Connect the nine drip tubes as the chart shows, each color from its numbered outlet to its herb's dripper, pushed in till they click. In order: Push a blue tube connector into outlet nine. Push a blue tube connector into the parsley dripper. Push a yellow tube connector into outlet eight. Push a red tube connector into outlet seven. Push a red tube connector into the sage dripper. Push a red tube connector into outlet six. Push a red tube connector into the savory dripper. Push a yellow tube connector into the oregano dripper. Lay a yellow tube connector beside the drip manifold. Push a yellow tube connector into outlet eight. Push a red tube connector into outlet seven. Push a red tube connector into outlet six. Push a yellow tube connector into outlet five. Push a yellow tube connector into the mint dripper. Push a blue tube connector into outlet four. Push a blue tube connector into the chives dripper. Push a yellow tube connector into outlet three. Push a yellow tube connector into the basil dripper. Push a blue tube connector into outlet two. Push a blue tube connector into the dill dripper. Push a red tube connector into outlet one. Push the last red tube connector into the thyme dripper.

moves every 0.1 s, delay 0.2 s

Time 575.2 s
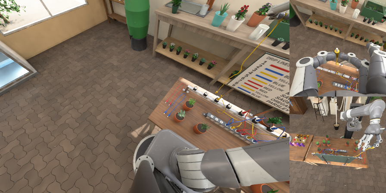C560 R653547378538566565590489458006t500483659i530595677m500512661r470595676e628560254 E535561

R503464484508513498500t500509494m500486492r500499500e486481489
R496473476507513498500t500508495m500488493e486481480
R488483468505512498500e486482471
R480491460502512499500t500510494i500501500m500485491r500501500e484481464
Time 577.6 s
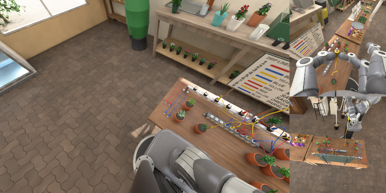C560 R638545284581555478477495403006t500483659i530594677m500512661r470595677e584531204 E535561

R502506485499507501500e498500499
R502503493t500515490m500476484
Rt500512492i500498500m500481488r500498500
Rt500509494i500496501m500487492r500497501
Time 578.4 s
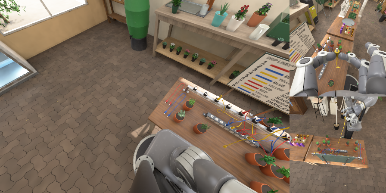C560 R640549274576556466463495407006t500483659i530592677m500512661r470592677e580530201 E535561

hold
hold
hold
Ri500501499r500501499
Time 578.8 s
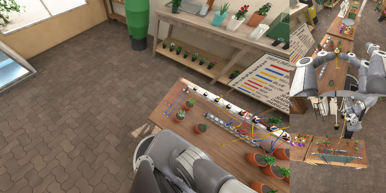C560 R640549274576556466463495407006t500483659i530593677m500512661r470594677e579530201 E535561

hold
hold
hold
hold
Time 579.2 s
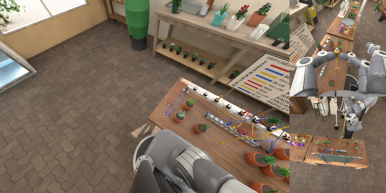C560 R640549274576556466463495407006t500483659i530593676m500512661r470594676e580530201 E535561

hold
hold
hold
hold
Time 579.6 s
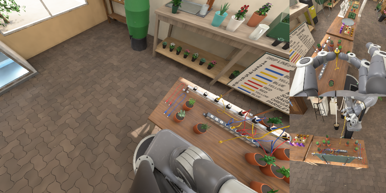C560 R640549274576556466463495407006t500483659i530594676m500512661r470595676e580530201 E535561

hold
hold
hold
hold
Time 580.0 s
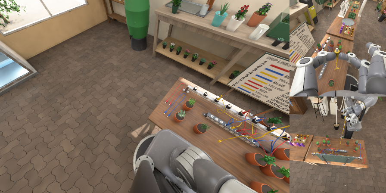C560 R640549274576556466463495407006t500483659i530594676m500512661r470595676e580530201 E535561

hold
hold
hold
hold
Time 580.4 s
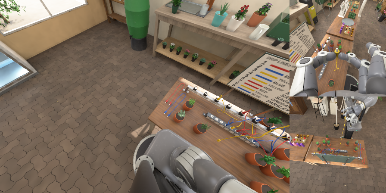C560 R640549274576556466463495407006t500483659i530594676m500512661r470595676e580530201 E535561

hold
hold
hold
hold
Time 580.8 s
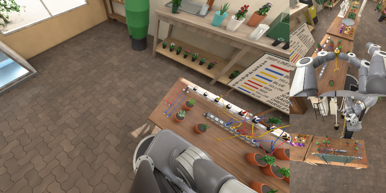C560 R640549274576556466463495407006t500483659i530594676m500512661r470595676e580530201 E535561

hold
hold
hold
hold
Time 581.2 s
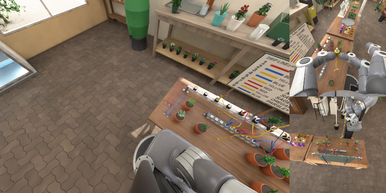C560 R640549274576556466463495407006t500483659i530594676m500512661r470595676e580530201 E535561

hold
hold
hold
hold
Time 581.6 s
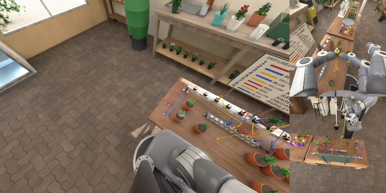C560 R640549274576556466463495407006t500483659i530594676m500512661r470595676e580530201 E535561

hold
hold
hold
hold
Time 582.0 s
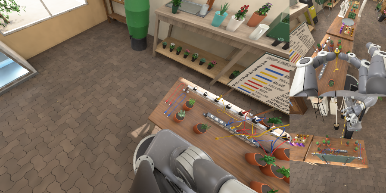C560 R640549274576556466463495407006t500483659i530594676m500512661r470595676e580530201 E535561

hold
hold
hold
hold
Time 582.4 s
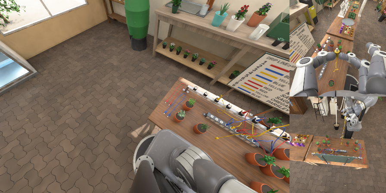C560 R640549274576556466463495407006t500483659i530594676m500512661r470595676e580530201 E535561

hold
hold
hold
hold
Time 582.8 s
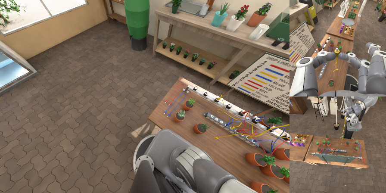C560 R640549274576556466463495407006t500483659i530594676m500512661r470595676e580530201 E535561

hold
hold
R502505501
R504511501500501501500
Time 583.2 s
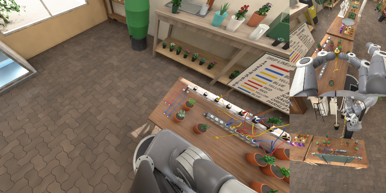C560 R640549274576556466463495407006t500483659i530594676m500512661r470595676e580530201 E535561

R507518502500502501500
R509525503501503501500
R511530503501503502500e512502505
R514532504501504503500i500501500m500487492e514503507
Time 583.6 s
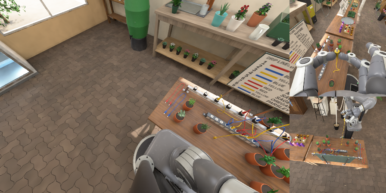C560 R642555275575556465460495408006t500483659i530594676m500512661r470595676e581530202 E535561

R518535505502506504500t500510494m500484490e513501513
R522538507503508505500t500511493m500482489e513499519
R527540508503510506500t500513492m500480487e516499524
R530542508504512507500t500514491m500478485e520501527
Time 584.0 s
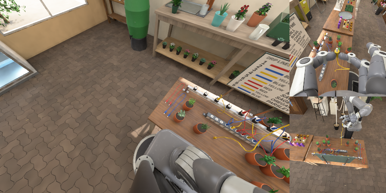C560 R649570277568561459453494412006t500483659i530595676m500512661r470595676e586530206 E535561

R531542507505512508500t500516490m500476483e525506524
R530541505506512508500e529511519
R528540499508512509500e531516509
R526539493509512509500e530519500
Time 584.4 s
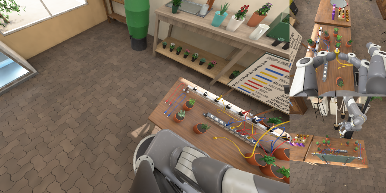C561 R661589279553570451438492422006t500483659i530595676m500512661r470595676e594530218 E535561

R524538488509512509500e529521494
R524537487510513508500e528523490
R524537487511513508500e526524488
R522537486511513508500e524525486
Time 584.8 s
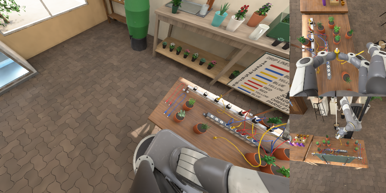C560 R672606276532581452425491435006t500483659i530595676m500512661r470595676e606538221 E535561

R516537483510513507500e520524482
R509537481511512507500e515523476
R501537479512512507500e509521470
R495537477512513506500e504520466
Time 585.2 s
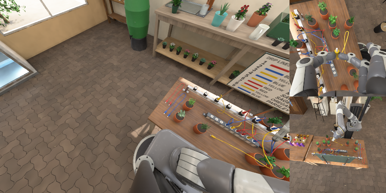C561 R680623270513591461414491451006t500483659i530595676m500512661r470595676e617549215 E535561

R492538477512513506500e500521462
R491538476512512506500e498524460
R490538475512512505500e495526458
R489538476513513505500e492528456
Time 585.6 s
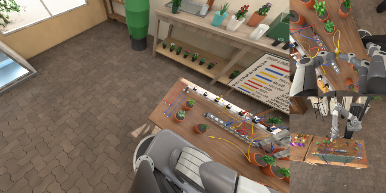C560 R678640260497597477406489466006t500483659i530595676m500512661r470595676e619558201 E535561

R486539476513512504500t500514490i500499500m500478485r500499501e487531454
R484539476513511504500t500516489m500476483e483532454
R485531480511509503500t500514491m500478485e483528462
R488523485508507502500t500515490m500477484e485522472
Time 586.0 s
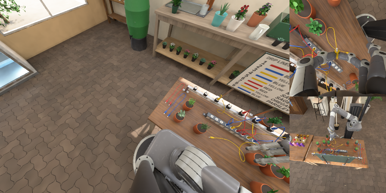C560 R671660249487599500402487484006t500483659i530594676m500512661r470594676e614574177 E535561

R489520489507505502500t500514490m500478485e486517478
R488520489507505502500t500511493i500498501m500483489r500497501e483492490
R488520489506505501500t500507495i500497502m500488493e481460507
R489518489506505501500t500509494i500499501m500486491r500499500e483451517
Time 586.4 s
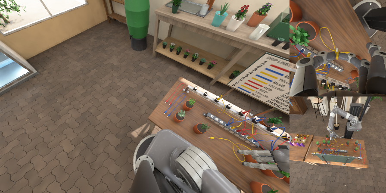C560 R666668244485598511401486491006t500483659i530594676m500512661r470594677e609580168 E535561

R491517488506505501500t500510493i500501500m500484490r500501499e486462516
R491518486507505500500t500512492m500482488r500502499e488474512
R489521486507506500500t500513491m500479486r500502499e490482507
R485529483508507501500t500515490i500501499m500477484e493489504
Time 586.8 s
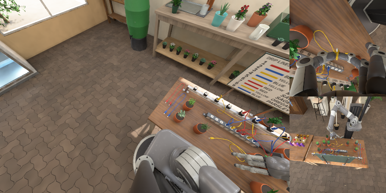C560 R662677239485596521401485497006t500483659i530593677m500512661r470592677e602564173 E535561

R483537480509507501500t500516490i500501499m500476483e496498499
R483541480508506500500r500501500e500509492
R485540483506504500500e503516488
R488535486504503501500e504518488
